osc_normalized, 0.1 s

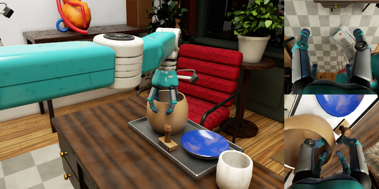R 546 -545 113, -11 3 -99, -64 76 9, 38, tips 0 -24 123, 26 0 123, 0 27 123, -24 0 123. L 416 -52 300, 0 0 -100, 0 -100 0, 126, tips 0 73 123, 73 0 123, 0 -73 123, -73 0 123. Camera -135 -610 443, 91 18 -38, 19 -98 -1

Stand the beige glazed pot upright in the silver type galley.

[0.013, 0.000, 0.051, -0.006, -0.053, 0.001, 0.44, 0.000, 0.000, 0.000, 0.000, 0.000, 0.000, 0.000, 0.000, 0.000, 0.000, 0.000, 0.000, 0.000, 0.000, 0.000, 0.000, 0.000, 0.000, -1.00, 0.000, 0.000, 0.000, 0.000, 0.000, 0.000, 0.000, 0.000, 0.000, 0.000, 0.000, 0.000]
